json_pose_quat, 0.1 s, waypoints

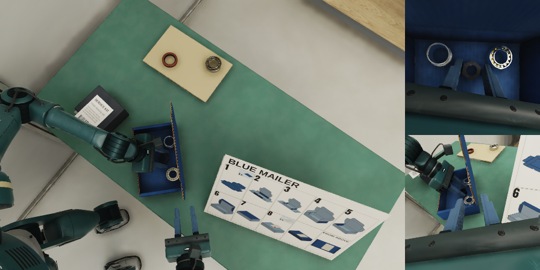R 462 50 161, 16 89 -42, 99 -17 0, 30. L 438 233 24, 48 -20 -85, -35 -94 2, 37. Base. Camera 512 52 1058, 7 21 -98, 95 -30 0
{"right": {"position": [0.462, 0.050, 0.161], "rotation": [0.347, -0.644, -0.542, -0.413], "gripper": 0.030}, "left": {"position": [0.438, 0.233, 0.024], "rotation": [0.056, 0.948, -0.168, 0.265], "gripper": 0.037}, "base": [0.000, 0.000, 0.000]}

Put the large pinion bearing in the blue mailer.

{"right": {"position": [0.462, 0.050, 0.162], "rotation": [0.344, -0.646, -0.542, -0.412]}, "left": {"position": [0.437, 0.235, 0.042], "rotation": [0.054, 0.948, -0.169, 0.265], "gripper": 0.038}, "base": [0.000, 0.000, 0.001]}
